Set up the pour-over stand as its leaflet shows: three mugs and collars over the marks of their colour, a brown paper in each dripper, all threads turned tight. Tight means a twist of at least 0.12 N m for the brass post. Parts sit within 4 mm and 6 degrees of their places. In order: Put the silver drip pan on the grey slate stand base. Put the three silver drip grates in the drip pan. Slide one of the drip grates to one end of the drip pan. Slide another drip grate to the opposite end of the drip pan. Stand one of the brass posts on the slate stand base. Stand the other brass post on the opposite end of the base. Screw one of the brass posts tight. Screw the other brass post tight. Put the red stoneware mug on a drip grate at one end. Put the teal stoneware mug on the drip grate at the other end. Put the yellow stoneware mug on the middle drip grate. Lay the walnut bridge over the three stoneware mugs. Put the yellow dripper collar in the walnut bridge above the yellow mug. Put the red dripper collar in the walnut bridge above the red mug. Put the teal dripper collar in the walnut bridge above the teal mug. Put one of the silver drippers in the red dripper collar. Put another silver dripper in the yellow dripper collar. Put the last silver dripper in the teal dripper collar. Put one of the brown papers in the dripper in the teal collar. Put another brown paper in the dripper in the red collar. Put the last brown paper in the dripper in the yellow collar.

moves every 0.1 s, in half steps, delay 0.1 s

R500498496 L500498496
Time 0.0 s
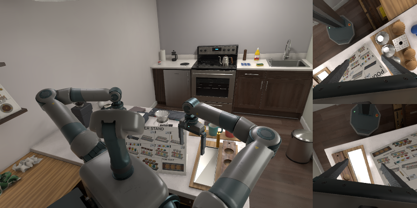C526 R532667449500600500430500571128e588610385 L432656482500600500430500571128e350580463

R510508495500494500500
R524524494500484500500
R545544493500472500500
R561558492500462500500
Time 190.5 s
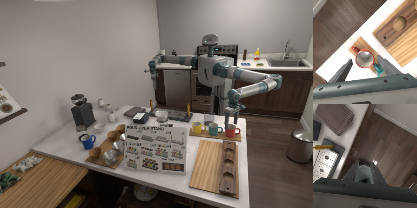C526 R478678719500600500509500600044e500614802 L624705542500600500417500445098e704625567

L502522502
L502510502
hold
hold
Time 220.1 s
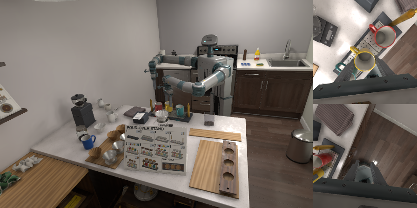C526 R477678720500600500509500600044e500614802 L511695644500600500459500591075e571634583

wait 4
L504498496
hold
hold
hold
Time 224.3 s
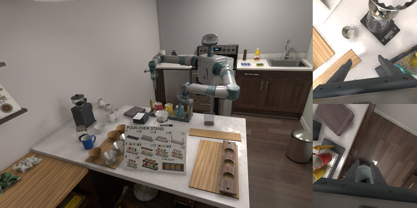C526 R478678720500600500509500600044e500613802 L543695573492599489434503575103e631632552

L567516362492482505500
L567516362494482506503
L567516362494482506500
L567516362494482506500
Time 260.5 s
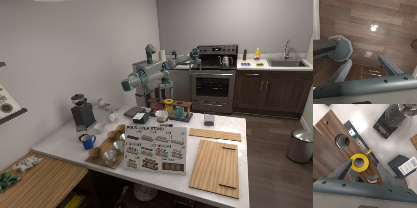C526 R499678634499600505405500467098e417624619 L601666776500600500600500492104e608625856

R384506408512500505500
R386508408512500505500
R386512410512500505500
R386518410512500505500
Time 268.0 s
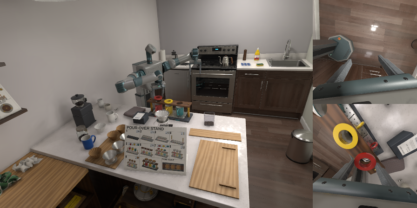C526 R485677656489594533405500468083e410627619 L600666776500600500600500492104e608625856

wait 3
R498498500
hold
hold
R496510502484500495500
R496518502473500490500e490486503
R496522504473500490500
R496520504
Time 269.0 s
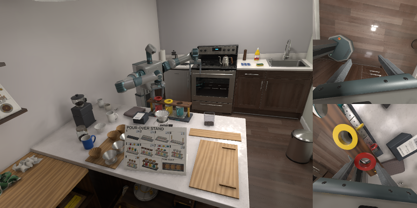C526 R485680656492597523405500468083e409625620 L600666775500600500600500492104e608625856

R496514506
R496510506500500500500
R498508504510500503500
R498508502520500505500
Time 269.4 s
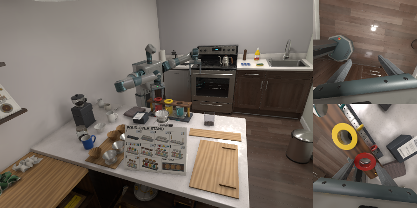C526 R485682657492597522405500468083e408626620 L601666776500600500600500492104e608625856

R498510498522500507500
R498512498520500507500
R498510498
R498506500
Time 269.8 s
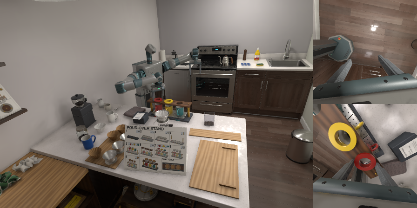C526 R485684657489594532405500468083e409629619 L600666776500600500600500492104e608625856

hold
hold
R498502502500500500515
hold
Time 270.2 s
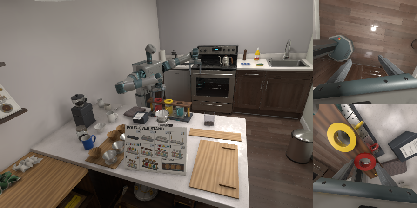C526 R485684657489594532405500468098e409629619 L600666776500600500600500492104e608625856

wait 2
R496496500
R494470496
R487446483498500500500
R465446452494500498500
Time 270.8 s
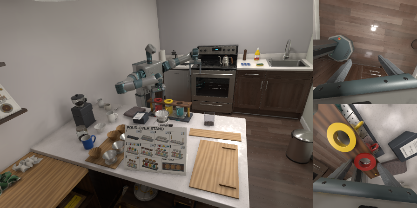C526 R484683656489594532405500468098e408628619 L600666776500600500600500492104e608625856

R441464420490500495500
R421488392488500495500
R414502380486500495503e408514524
R412508376486500495500e414512526
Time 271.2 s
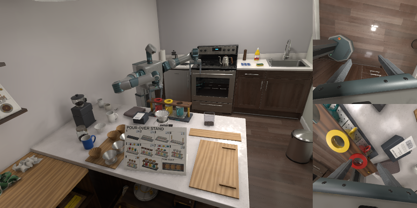C526 R476677644491596528405501468098e397629622 L600666776500600500600500492104e608625856

R412514376484500497500
R412518376484500497500
R412526378484500497500
R414532378484500497500
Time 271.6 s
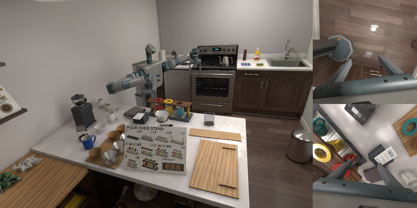C526 R461680622494598520405501468101e384632627 L600666776500600500600500492104e608625856

R414540378484500497500
R416546380484500497500
R418552382484500495500
R420558384484500495500
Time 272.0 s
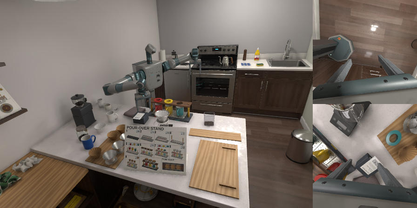C526 R448687603496599513405501468101e375636631 L600666775500600500600500492104e608625856

R420562386484500495500
R420566386484500497500
R423564391484498497500
R432558403486500497500
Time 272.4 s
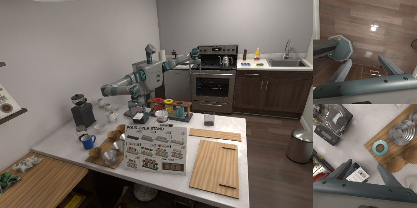C526 R437696587498600507405501468101e370639633 L600666775500600500600500492104e608625856

R445546420488500497500
R462532443490500497500
R476520464
R487510481
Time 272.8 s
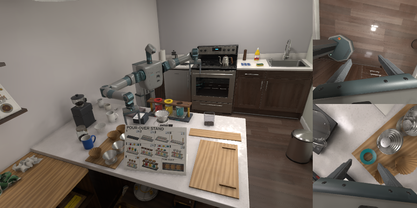C526 R429703575500600502405501468101e369640634 L600666775500600500600500492104e608625856

R493504489
hold
hold
hold
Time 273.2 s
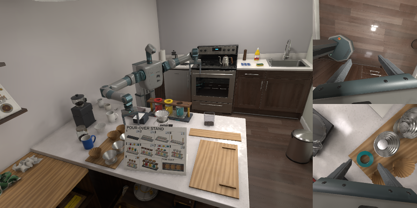C526 R427704573500600501405501468101e369640634 L600666775500600500600500492104e608625856

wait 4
R500496504
hold
hold
hold
R500522502e502496498 Le502502498
R500544502498500500500 Le500496498
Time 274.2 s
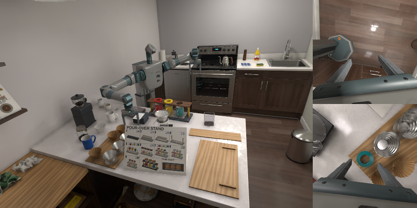C526 R427705573500600501405500468101e369640634 L600666775500600500600500492104e608625856

R500566502
R500570504
R498562504
R500544502
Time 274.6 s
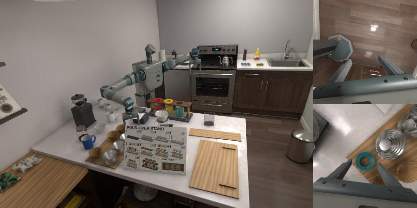C526 R428715573500600500405500468101e369641634 L600666775500600500600500492104e608625856

R500528502
R500516502
hold
hold
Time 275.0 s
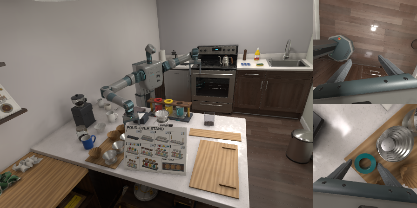C526 R428719573500600500405500468101e369642634 L600666775500600500600500492104e608625856

hold
R500498502500500500460
R500498502500500500460
R500498502500500500460
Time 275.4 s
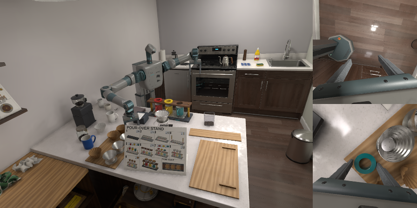C526 R428719573500600500405500468083e369642634 L600666775500600500600500492104e608625856

R500498502500500500490
R500492502500500500490
R500466502500500500490
R504432504
R519404513
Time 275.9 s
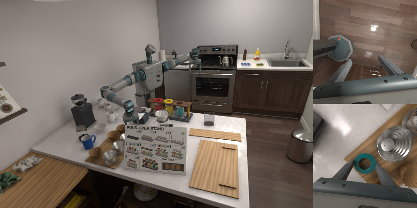C526 R428716573500600500405500468083e369642634 L600666775500600500600500492104e608625856

R542390525
R571400541
R597416555
R614430564e552476471
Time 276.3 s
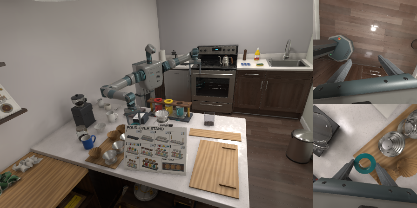C526 R437700578500600500405500468083e371639633 L600666775500600500600500492104e608625856

R620436568
R622438568
R622440570
R624442569
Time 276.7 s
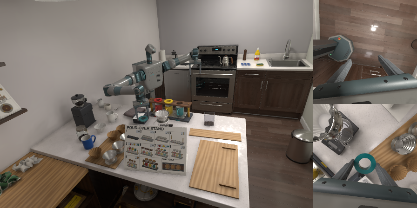C526 R458690589500600500405500468083e381635627 L600666775500600500600500492104e608625856

R624446571
R626450571e598468467
R628454571e600466471
R627460573e608466473
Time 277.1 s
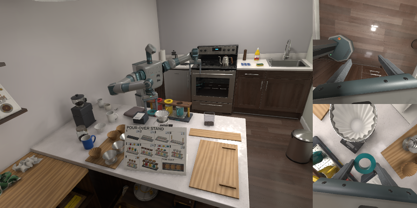C526 R476683599500600500405500468083e395631622 L600666775500600500600500492104e608625856

R627464573e612468478
R629468573
R629474573
R629480573
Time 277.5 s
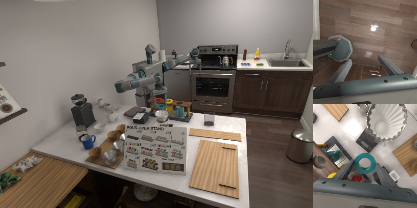C526 R496678610499600500405500468083e413626619 L600666776500600500600500492104e608625856

R631484573
R631486573
R631488573
R628490571e631480515
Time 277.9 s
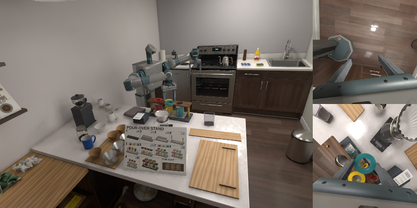C526 R518676621499600500405499468083e434623619 L601666776500600500600500492104e608625856

R620492568
R593502554
R562512538
R531518520
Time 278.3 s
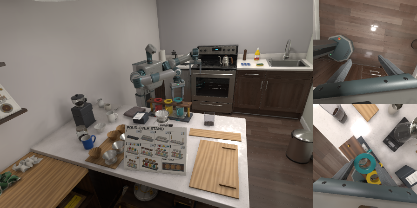C526 R534676630499600500405499468083e450621621 L601666776500600500600500492104e608625856

R511518509
hold
hold
hold
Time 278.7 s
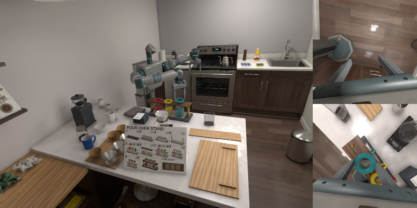C526 R536679631500600500405500468083e452622621 L600666776500600500600500492104e608625856

R498498500
hold
hold
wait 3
R494498500
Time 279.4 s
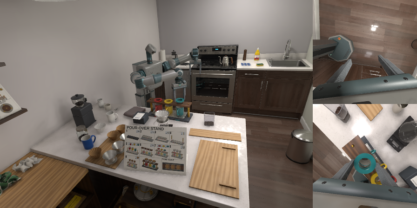C526 R536679631500600500405500468083e452622621 L601666776500600500600500492104e608625856

hold
R494498498
hold
hold
hold
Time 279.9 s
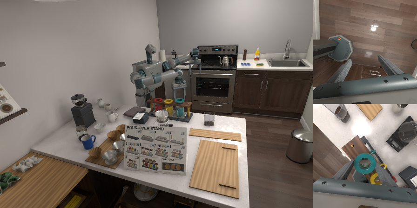C526 R536679631500600500405500468083e452622621 L601666776500600500600500492104e608625856

R496506500484500495500
R494514502473500490500
R494518502473500490500
R494516504
R496514504
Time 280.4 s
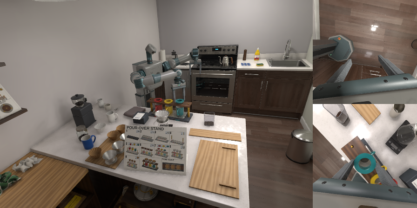C526 R535681631504599488405500468083e450622621 L601666776500600500600500492104e608625856

R496510506500498500500
R498508504510500503500
R498508502520500505500
R498510500524500508500
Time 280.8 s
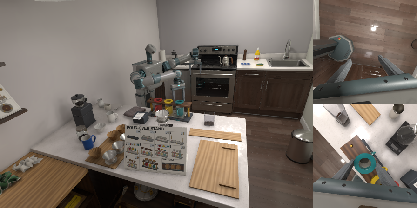C526 R535683631504599489405500468083e450623621 L601666776500600500600500492104e608625856

R498512498520500507500
R496512498
R496506500506500502500
R496502500
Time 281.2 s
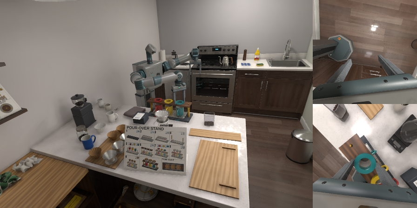C526 R536685631500600499405500468083e451625621 L601666776500600500600500492104e608625856

hold
hold
R496500500500500500500
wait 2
R496502500500500500515
hold
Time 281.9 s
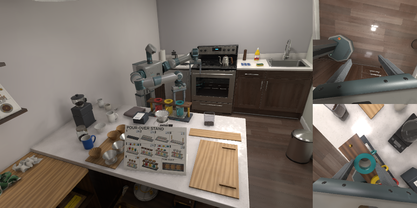C526 R536685631500600500405500468083e451626620 L601666776500600500600500492104e608625856

hold
hold
R494482500
R486454497
R461440485
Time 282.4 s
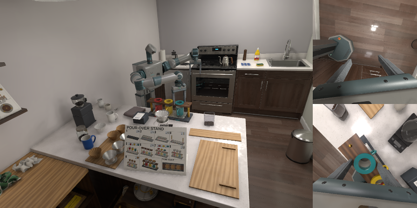C526 R535685631500600500405500468098e451625620 L601666776500600500600500492104e608625856

R422450471500500500503
R387474456500500500505
R363490447e373504485
R355498444
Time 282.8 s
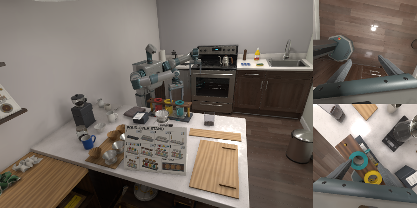C526 R524678626500600500405500468103e437623619 L601666776500600500600500492104e608625856

R355500444
R357502444502500500504
R358504442
R358506438500500502500
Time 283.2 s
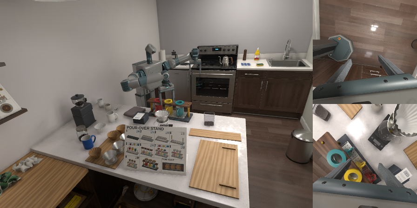C526 R502678617501600500405501467107e414626619 L600666776500600500600500492104e608625856

R360510434500500502500
R364514431500500502504e388522524
R367516427e398520527
R371520421e404522530
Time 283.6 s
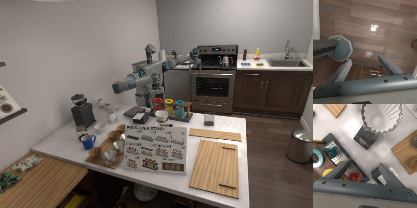C526 R480680607500600500405500467111e395629622 L600666776500600500600500492104e608625856

R375524417e418520529
R380528412498500500504
R382530408
R386534404
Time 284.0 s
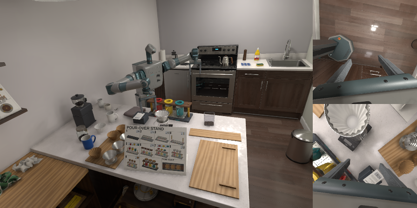C526 R458684591501600500406501467115e382633627 L600666776500600500600500492104e608625856

R390538400
R397540397500500502504
R399542395
R403542393
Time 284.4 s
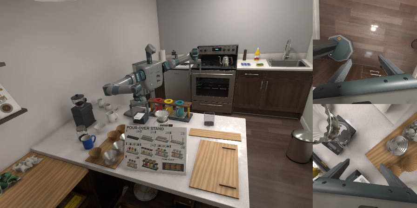C526 R443690577500600501406501467119e377636629 L600666775500600500600500492104e608625856

R403544391
R405544393496500500504e519502489
R407542395
R418536408
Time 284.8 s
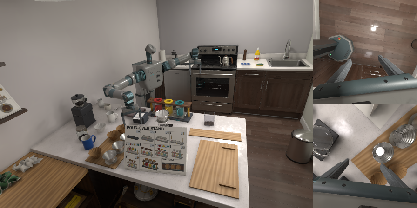C526 R426698558501600501406501467123e379637628 L600666775500600500600500492104e608625856

R435528427
R455520449
R474510470
R487504483498500502500
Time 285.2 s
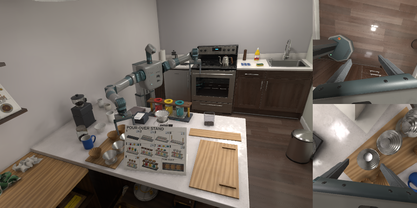C526 R418702549501600501406501467123e383638626 L600666775500600500600500492104e608625856

R493500491
R496500496
hold
hold
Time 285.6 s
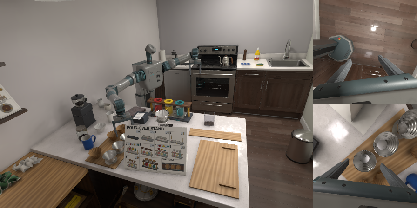C526 R416703547500600500406500467123e384638626 L600666775500600500600500492104e608625856

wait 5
R502496504
hold
hold
hold
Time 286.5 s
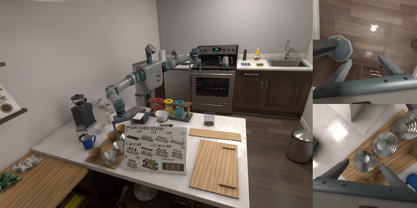C526 R417703547500600500406500467123e384638626 L600666775500600500600500492104e608625856

R502520504
R502540506
R502550506
R500544504
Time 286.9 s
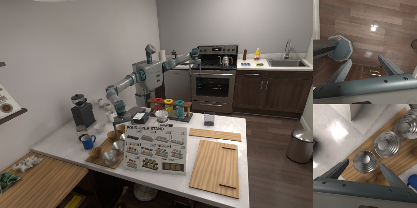C526 R417707547500600500406500467123e384640626 L600666775500600500600500492104e608625856

R500530504
R500518502
hold
hold
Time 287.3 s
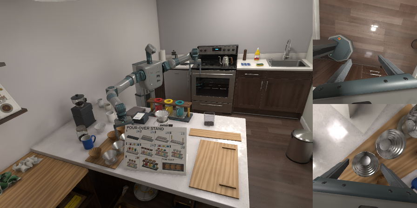C526 R417712547500600500406500467123e384641626 L600666775500600500600500492104e608625856

R500500504
R500498504500500500460
R500498504500502500460
R498498502500502500460
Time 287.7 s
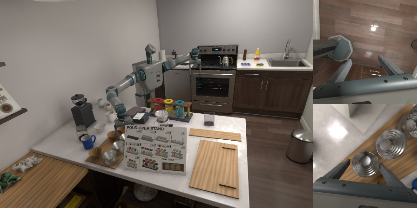C526 R417712548500600500405500468101e384641626 L600666775500600500600500492104e608625856

R500498502500500500490
R500492502500500500490
R500466502500500500490
R502434504
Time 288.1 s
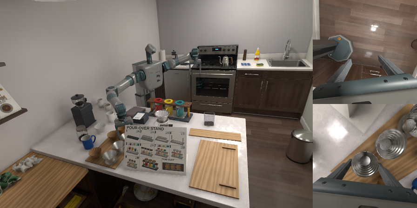C526 R417711547500600500405500468101e384641626 L600666775500600500600500492104e608625856

R511404519
R521392540500498500500
R540400567
R554414592500496500500
